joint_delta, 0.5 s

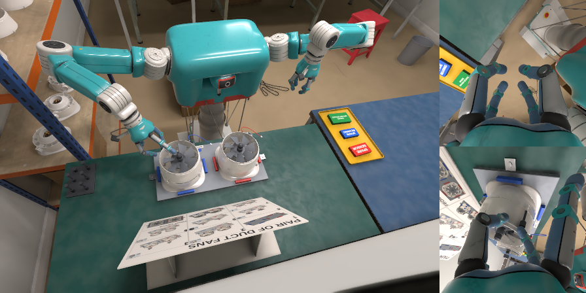R joints 86 106 -65 127 -67 59 89, 422 -320 118, 35 37 -86, -69 73 3, 23, tips 0 -18 123, 92 0 112, 0 19 124, -96 0 109. L joints 104 86 -53 132 -52 102 -18, 301 266 180, 1 -1 -100, -6 -100 1, 31, tips 0 22 123, 22 0 123, 0 -22 123, -22 0 123. Torso joints 266. Base. Camera 846 -262 764, -50 20 -84, 28 96 6

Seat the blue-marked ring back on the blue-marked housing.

R501496500501496509505518t500500500i504500496m500517505r500500500 L501499500498500501500501t500500500i500500500m500500500r500500500 B500500500
